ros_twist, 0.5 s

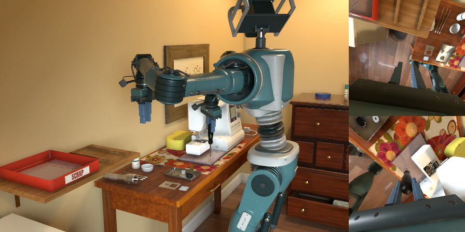R 315 -178 950, 12 -24 -96, 85 -47 22, 25. L 358 328 1095, 1 0 -100, 1 -100 0, 24. Base. Camera -365 1397 1382, 48 -85 -21, -87 -49 -2

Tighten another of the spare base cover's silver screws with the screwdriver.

right_twist: {linear: {x: 0.001, y: -0.004, z: 0.000}, angular: {x: 0.25, y: -0.48, z: -2.01}}
right_gripper: {position: 0.000}
left_twist: {linear: {x: 0.000, y: 0.000, z: 0.000}, angular: {x: 0.00, y: 0.00, z: 0.00}}
left_gripper: {position: 0.025}
cmd_vel: {linear: {x: 0.000, y: 0.000}, angular: {z: 0.000}}
